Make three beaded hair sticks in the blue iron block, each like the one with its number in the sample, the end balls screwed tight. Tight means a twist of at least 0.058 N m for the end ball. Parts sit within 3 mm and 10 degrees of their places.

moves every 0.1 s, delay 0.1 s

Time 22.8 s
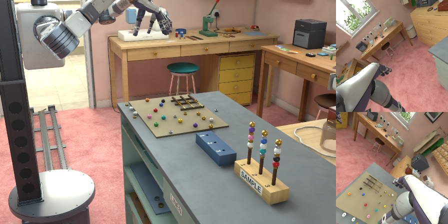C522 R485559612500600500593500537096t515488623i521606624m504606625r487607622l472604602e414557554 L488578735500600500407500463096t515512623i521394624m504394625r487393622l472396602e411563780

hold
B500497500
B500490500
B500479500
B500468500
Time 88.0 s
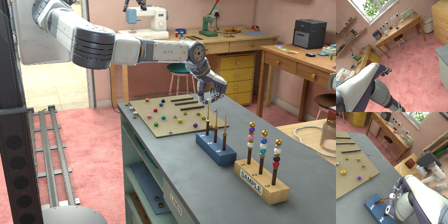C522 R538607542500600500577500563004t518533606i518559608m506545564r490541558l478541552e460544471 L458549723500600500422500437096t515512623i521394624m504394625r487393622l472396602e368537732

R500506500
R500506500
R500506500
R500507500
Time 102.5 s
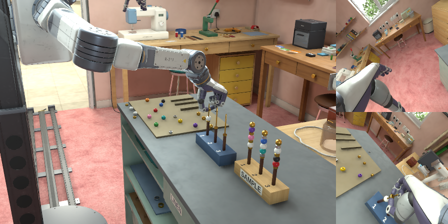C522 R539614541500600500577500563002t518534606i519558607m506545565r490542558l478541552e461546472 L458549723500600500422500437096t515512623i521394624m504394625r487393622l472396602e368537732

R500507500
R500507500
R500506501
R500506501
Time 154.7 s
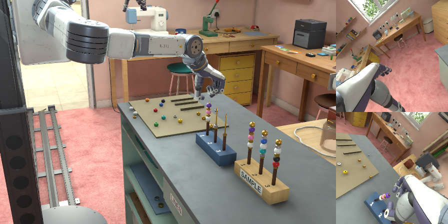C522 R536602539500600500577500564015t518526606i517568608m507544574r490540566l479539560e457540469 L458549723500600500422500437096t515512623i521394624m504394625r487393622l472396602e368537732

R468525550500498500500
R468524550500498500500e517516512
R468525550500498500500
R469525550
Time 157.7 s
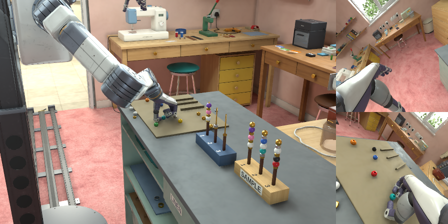C522 R498645595501600500573499569014t518526606i517567608m507544574r490540566l479539560e473577497 L458549723500600500422500437096t515512623i521394624m504394625r487393622l472396602e368537732

Rt500502500i501495500
hold
Rt500502500i501495500
Rt500499500i499500500
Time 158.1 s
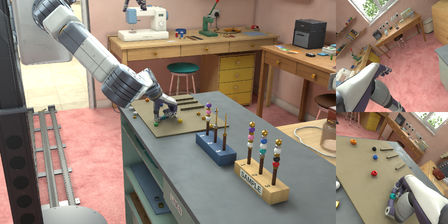C522 R498645595500600500573500569006t518531606i518560608m507544574r490540566l479539560e473577497 L458549723500600500422500437096t515512623i521394624m504394625r487393622l472396602e368537732

Rt500501499i500498499m500500498r500500498l500500499
Rt500502498m500500497r500500497l500500497
Rt501504499i501496499m500500497
Rm500500497r500500497l501500497
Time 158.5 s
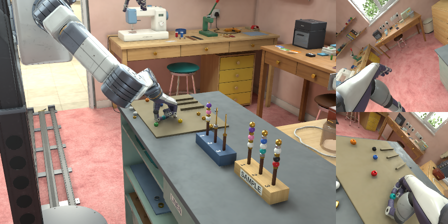C522 R498645595500600500573500569005t518531606i518560607m507544572r490540564l479539558e473577497 L458549723500600500422500437096t515512623i521394624m504394625r487393622l472396602e368537732

Rt500503499m500500497r500500497l501501497
Ri500496499m500500497
Rm500500497r500500497l500500498
R500498500m500500497r500501498l500500498
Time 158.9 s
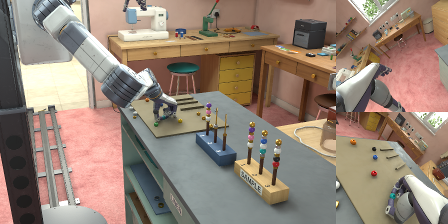C522 R498645595501600500573500569004t518532606i518559608m507544569r490540561l479540555e473577497 L458549723500600500422500437096t515512623i521394624m504394625r487393622l472396602e368537732

R500494500
R500486500m500500497r500501499l500501499
R500477500
R505469492i501495498m500501499r500501499l500501499
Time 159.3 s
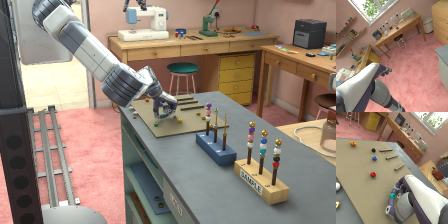C522 R498643595500600500573500569004t518533606i518560608m507544566r490541559l479540553e474576496 L458549723500600500422500437096t515512623i521394624m504394625r487393622l472396602e368537732

R513465480
R522465466500501500500
R527469459500502500500
R528472455
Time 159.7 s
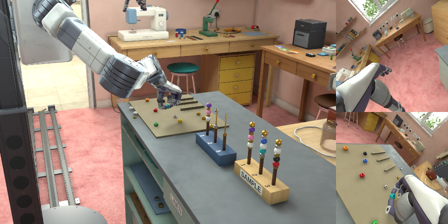C522 R503630588501600500573499569004t518533606i518559608m507545565r490542558l478541552e473567490 L458549723500600500422500437096t515512623i521394624m504394625r487393622l472396602e368537732

R529474455500502501500
R530473454
R530473454
R530473453500501500500
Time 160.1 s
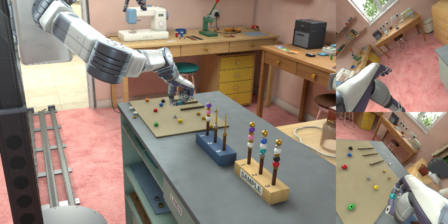C522 R515619570500600500574500567004t518533606i518559608m507545565r490542558l478541552e468554479 L458549723500600500422500437096t515512623i521394624m504394625r487393622l472396602e368537732

R529474454500502500500
R530473454
R530473454500502500500
R530473454500502500500
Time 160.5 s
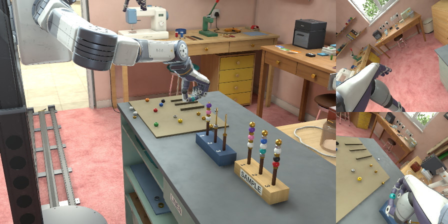C522 R527609552500600500576500565004t518533606i518559608m507545565r490542558l478541552e461545472 L458549723500600500422500437096t515512623i521394624m504394625r487393622l472396602e368537732

R529474454
R528475456500501500500
R526478459500501500500
R521487467
